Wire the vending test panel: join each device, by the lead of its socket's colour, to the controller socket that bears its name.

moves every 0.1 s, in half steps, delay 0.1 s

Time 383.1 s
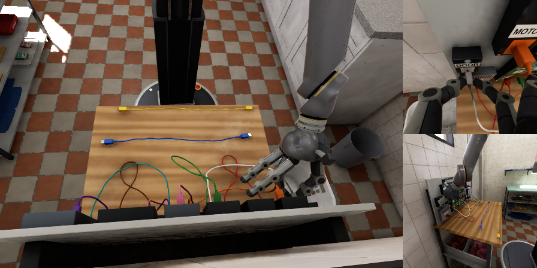C562 R579645288497573432400500505013t500480676i530622659m500516678r470625657e546513379

Rt500508498i500502498m500490496r500499501
Rt500522490i500499501m500472484r500494505
Rt500534482i500496503m500456469r500493506
Rt500537479i500493506m500452465r500493506
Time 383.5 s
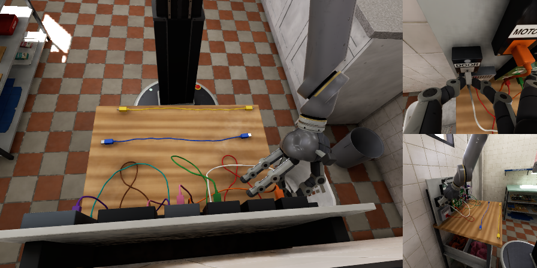C562 R579645288496573432400500505008t500480676i530621660m500512678r470623658e546513379

R498500500i500491507r500492506
R497498490i500492506r500492506
R497498480t500535481i500493505r500492506
R497496474r500492505
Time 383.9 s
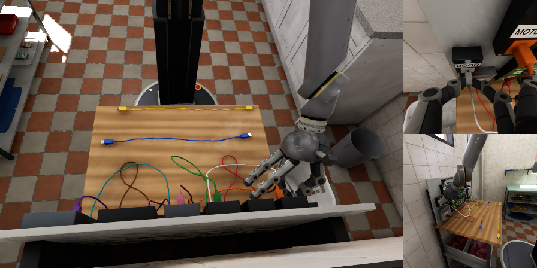C562 R579645288496573432400500505006t500482675i530613667m500511677r470614666e546513378

R496496468i500496503r500492505
R496496466
R496496466m500452465r500493504
R496498470i500499500
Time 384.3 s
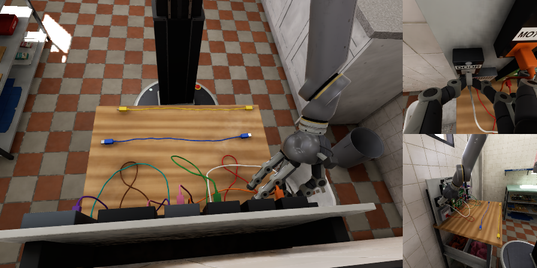C562 R579645287497573432400500505006t500482675i530608670m500512677r470605672e546514378

R494498472
Rr500497501
Ri500495503r500497501
Ri500494503
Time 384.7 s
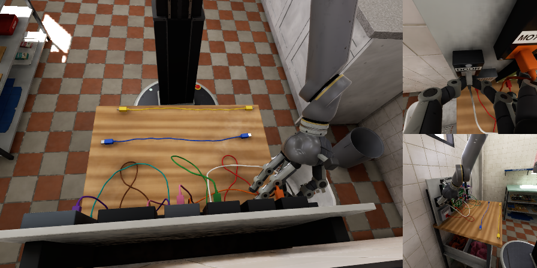C562 R580645286497573432400500505006t500482674i530607671m500512677r470600675e546514378

R495498474t500533482m500452466r500498501
R498498482t500525488i500502498m500463478r500506497
R501500492t500508497i500515490m500488494r500517490
R501500494t500495501i500519488m500508501r500523485
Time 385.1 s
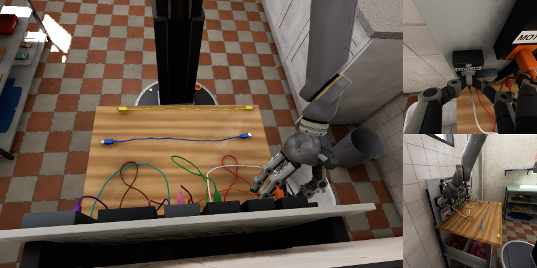C562 R580645286496573432400500505006t500482674i530602673m500512677r470598675e546514378

R500498498t500495502i500520486m500509501r500522485
R499494506t500492502i500515487m500511502
R500488518t500493502i500506494m500507501
R501478536500498498500t500496500i500502498m500503500e489468511
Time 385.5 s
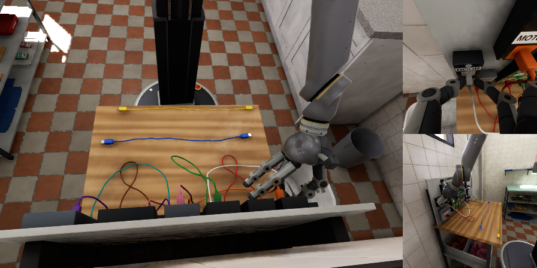C562 R579644286496573432400500505019t500478676i530624658m500520678r470622659e547513378

R499472553500496498500t500499500i500503497e486456518
R493474570500494498500m500499500e483450522
R487480584502490498500t500501500i500503497
R485486587502482500500i500503497
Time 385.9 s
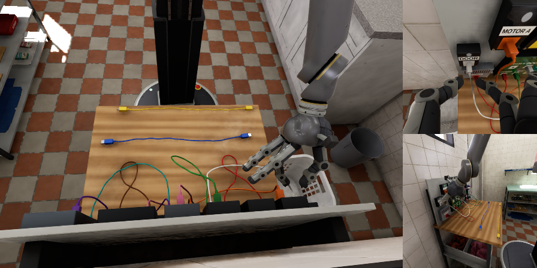C562 R579639298499573431400501502026t500474676i530623659m500523678r470624657e544504382

R481494583500474500500
R478502580500470500500
R478504576500466500500
R479508571502464500500
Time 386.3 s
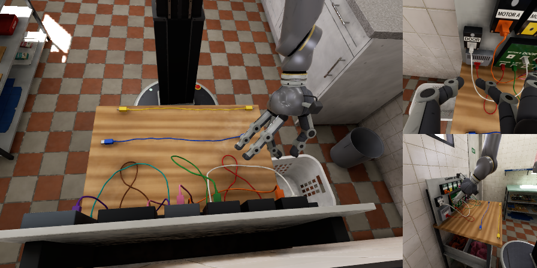C562 R575637317512573432401501484024t500475676i530622659m500523678r470624657e536496385

R478512563502464500500
R477516555500464500500
R476520551500464498500
R476522548502464498500
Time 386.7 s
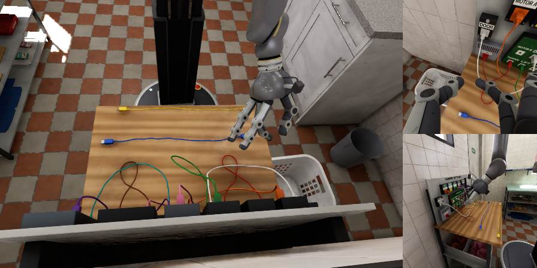C562 R571640332529573438409500458024t500475676i530622659m500523678r470624657e523494381

R476524546502462500500
R475528544502462500500
R475532540500464500500
R473536538500464500500
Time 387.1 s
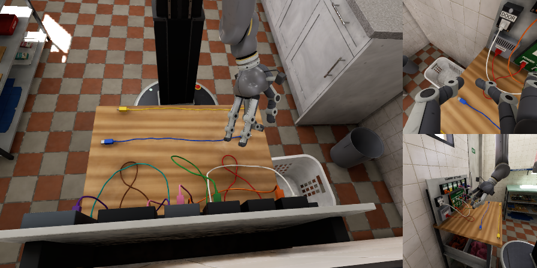C562 R567644342544573448423501437024t500475676i530622659m500523678r470624657e510499375

R471538538502464500500
R470542536502464500500
R470544534500464500500
R472548530500464500500e455546480
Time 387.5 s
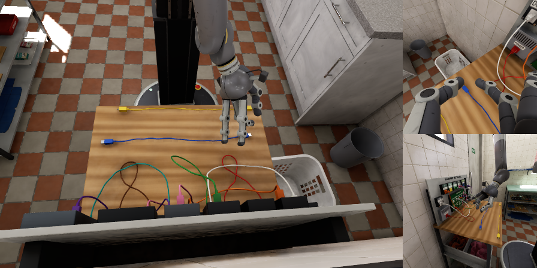C562 R561653352558573464446501416024t500475676i530622659m500523678r470624657e497507370

R473550524502464500500e461546483
R474554518502464500500e465550482
R475556511500464500500e474552483
R478556503500468500500e484550484
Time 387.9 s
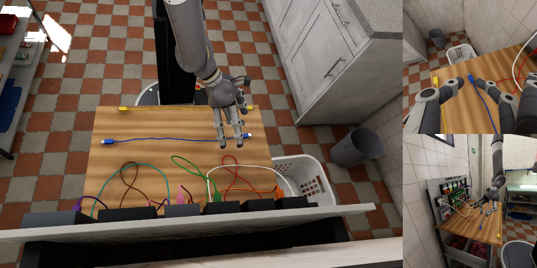C562 R556663358565573479468501405024t500475676i530622659m500523678r470624657e488517366

R482550498500474500500
R488536498500482502500
R492522499500490502500
R498510498
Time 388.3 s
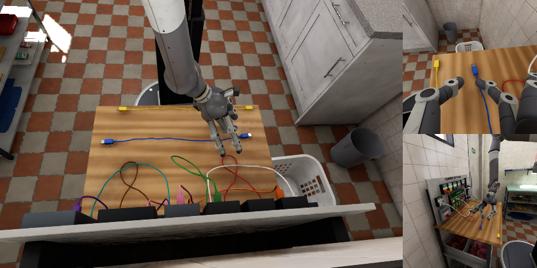C562 R551674359568573494490501401024t500475676i530622659m500523678r470624657e486527363

hold
R500500500500500500500
hold
R502500500
R509502495
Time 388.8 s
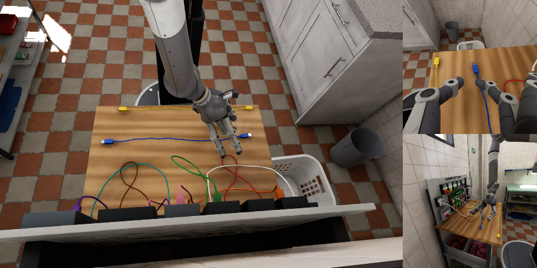C562 R551676359568573496493501400024t500475676i530622659m500523678r470624657e487528362

R519508489
R532516482500502500500
R544522478
R542528480500502500500
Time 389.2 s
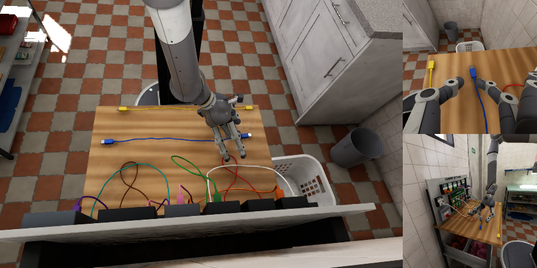C562 R556679355568573496492501400024t500475676i530622659m500523678r470624657e489531361

R530530484500504500500
R517528492
R506526497
R502520498
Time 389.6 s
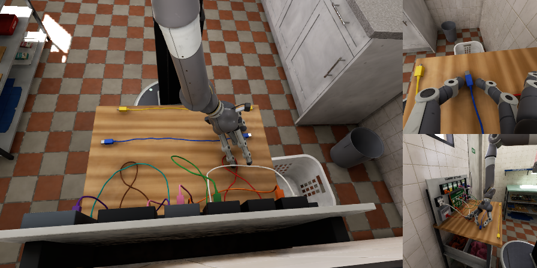C562 R562686353568573495491502400024t500475676i530622659m500523678r470624657e493538359

R500514498500500500500t500505500i500502498m500495500
R497508496t500506500
R497508492m500494500
Rt500506500m500494500
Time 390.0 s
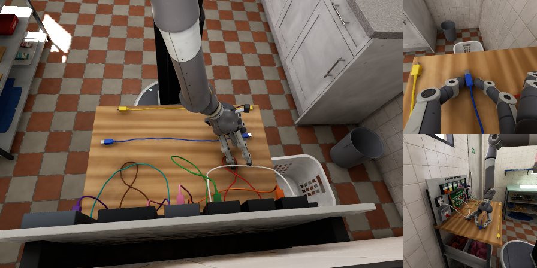C562 R562687353568573494491501400020t500476676i530622660m500520678r470626656e493540359

Rt500507499m500494500
Rt500507499m500494500
Rt500506498m500494498
Rt500513495i500500499m500484493r500494505
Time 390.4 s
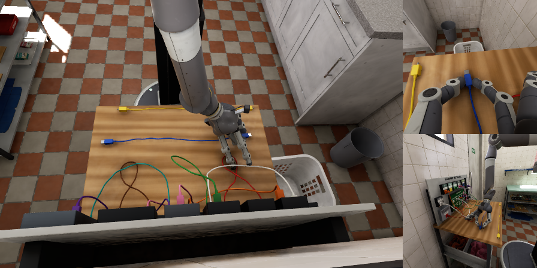C562 R562687352568573495491501400013t500478677i530621660m500515679r470626656e493540359

Rt500520492i500496503m500475487r500493506
Rt500522490i500493505m500473485r500493506
Ri500494505m500473486r500493506
R500506498t500521491i500496503r500493506
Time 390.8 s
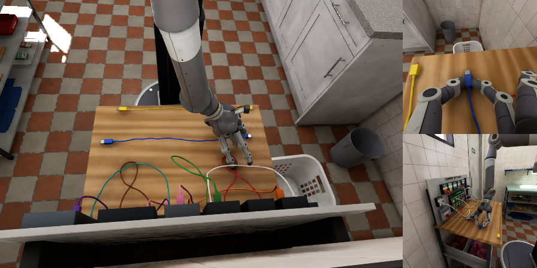C562 R562687352568573494491500400010t500479676i530612667m500512677r470624657e493540359

R500500498i500498501r500492506
R500488500504502499500i500498501
R499470504504506499500i500498501r500492506
R495458509504512499500i500496503r500492506
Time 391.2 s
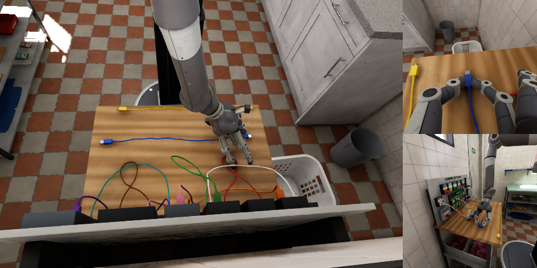C562 R562685351568573493489501401009t500479676i530608670m500512677r470617662e493539359

R492452513502520498500t500517494i500494503m500480491r500492505
R486452518500526498500t500511497i500495503m500489496r500492505e487456512
R480456519500532500500i500499500r500492505e491460511
R474464518500534500500t500513495i500498501m500485494r500492504e491468511
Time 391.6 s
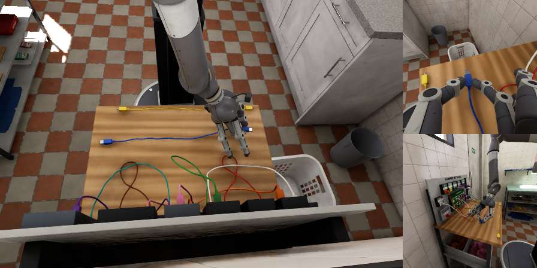C562 R559674354566573482472501404010t500479676i530603673m500513678r470608668e490529362

R470468514500536500500t500514494m500481492r500493504e491474509
R465472509500536500500t500516493i500496502m500478490r500493504e487478508
R462474505500536500500t500518492m500476488e483486508
R460478501500536500500t500519492m500473487r500495503e479490509
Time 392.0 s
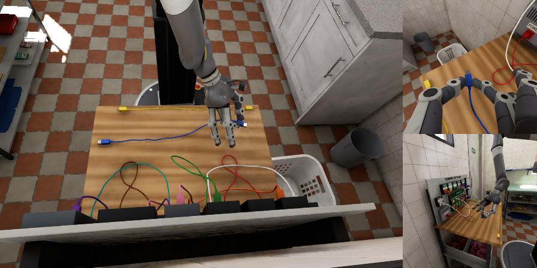C562 R552667356558573465447502416010t500480676i530601674m500514678r470600673e488523364

R457480496500536500500t500520491i500498501m500472486r500495503e479494509
R455482492500538498500i500498501e477496507
R452484490500536498500i500498501
R450486488500536500500
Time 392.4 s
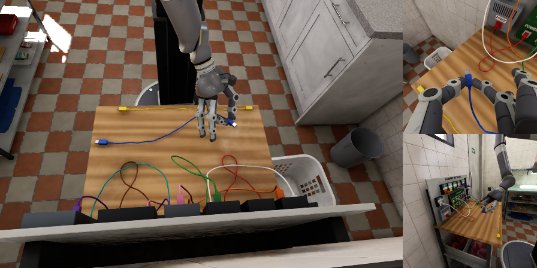C562 R542663355546573450425502434010t500480676i530598675m500513678r470595676e483521366

R446486487500536500500t500515494i500498501m500478490r500499500
R439488484498536500500t500513495m500481492
R435488482498536500500t500509497m500487495r500499500
R431490481500538500500t500511496m500484494
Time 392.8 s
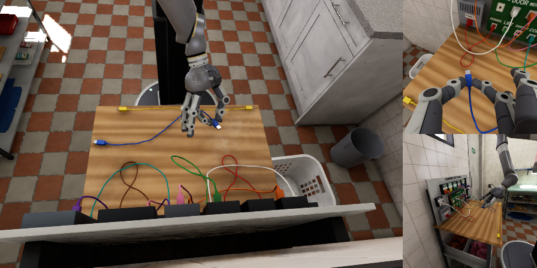C562 R528660352530573439410502458010t500480676i530597676m500514678r470594677e476520368

R427492479500536502500i500499500m500485494e476494513
R424496476500534502500t500511496r500501500e477490513
R424498472500532500500t500513495m500482492e474490516
R419498468500528500500t500515494i500499500m500480491e474488518
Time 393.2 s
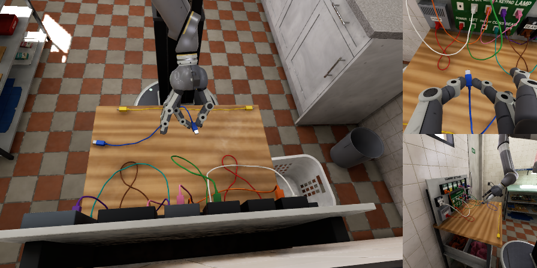C562 R512658346513574433401502484010t500480676i530596676m500514678r470594677e469518371

R417498464500522500500t500517493m500477489
R420498462498518500500t500518492m500474487
R433500464500512502500m500476488
R448500472500508502500t500512495i500499501m500484493r500499500
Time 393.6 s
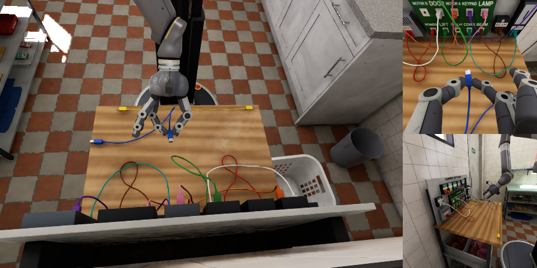C562 R493658338502573432400502500010t500480676i530595676m500513678r470594677e462514376

R467500482500506500500t500510496m500487495
R483500492i500499500
R494500497r500501500
Ri500501499
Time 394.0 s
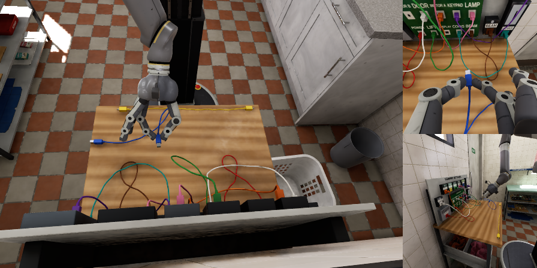C562 R487658335499573432400502503010t500480676i530593677m500514678r470593677e460513378

hold
hold
R501500494
R502502484
R502506467
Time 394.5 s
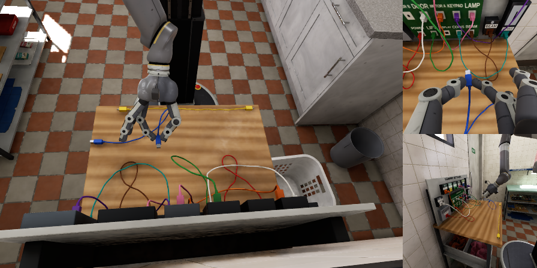C562 R487658334499573432400502503010t500480676i530594676m500514678r470595677e460513378

R504510451
R507514432
R513516418498500502500m500485494
R519518411t500513495m500482492
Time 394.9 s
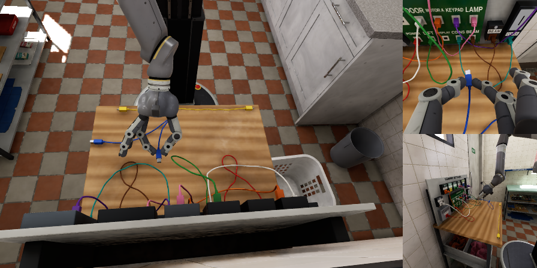C562 R488661321499573432400502503010t500480676i530594676m500514678r470594677e463514375

R527520412t500515494m500479491
R539520416t500517493m500477489
R551518425t500518492m500474487e557524470
R554516434500500498500t500520492m500472486e555524475
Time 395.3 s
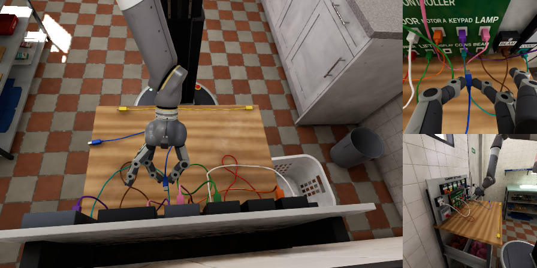C562 R496666302499573432400501503010t500480676i530594676m500513678r470594677e472520369

R551516443
R538516453500500498500
R524514465
R511508476
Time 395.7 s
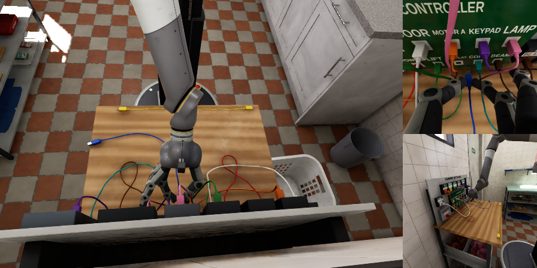C562 R505670290500573432400503503009t500481676i530594676m500513678r470594677e482526364

R502506486500498500500t500517493m500475488
Rt500512495i500499501m500483493r500499500
R500500498t500513495m500481492
Rt500515494i500499500m500478490
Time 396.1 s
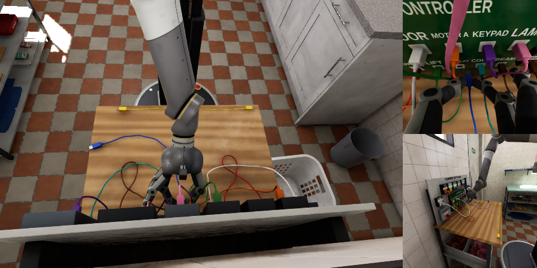C562 R506671287500573432400503503010t500480676i530595676m500514678r470594677e484528363

Rt500517493m500475488
R502500498t500520492m500472486
R508500497500500500500i500501500
R514500496
R518500496500502500500
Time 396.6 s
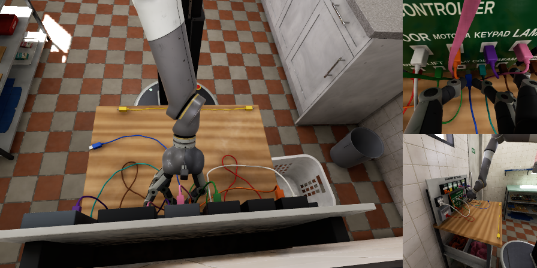C562 R507671287500573431400503503009t500481676i530596676m500514678r470594676e484528363

R518502496
R518500496500502498500
R518500496
hold
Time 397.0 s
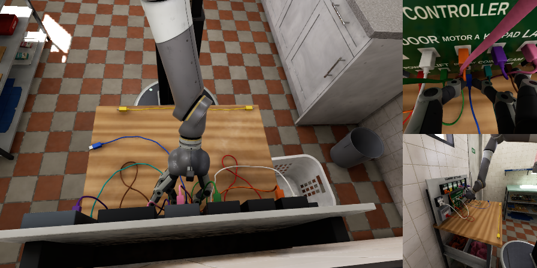C562 R511671286500573431400504505009t500481676i530597675m500514678r470594676e487529362

R504500497
hold
hold
hold
R499500496502500502500
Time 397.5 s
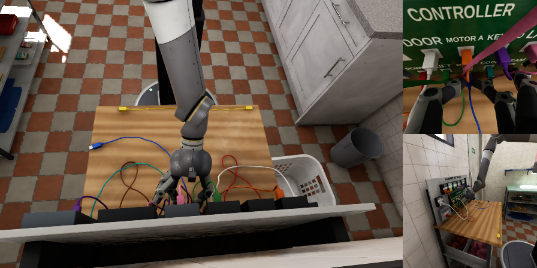C562 R512671285500573431400504505009t500481676i530597675m500514678r470594676e488529362

R501500494
R503500490
R500502488
R500502488
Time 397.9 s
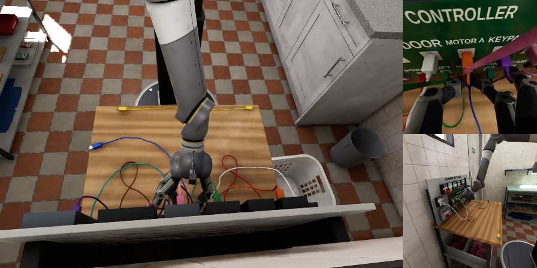C562 R512671284499573432400504505009t500481676i530597675m500514678r470594676e489529362

R500500488
R501500490
hold
hold
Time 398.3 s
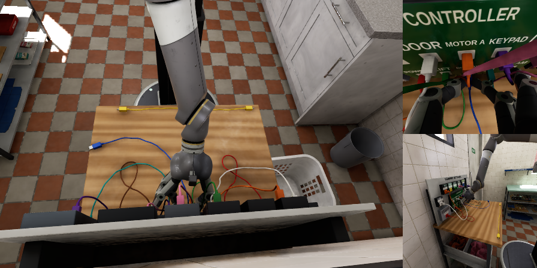C562 R512671283499573432400504505009t500481676i530597675m500514678r470594676e490529362

hold
R500500488
R500502484
R501502478
R501502476
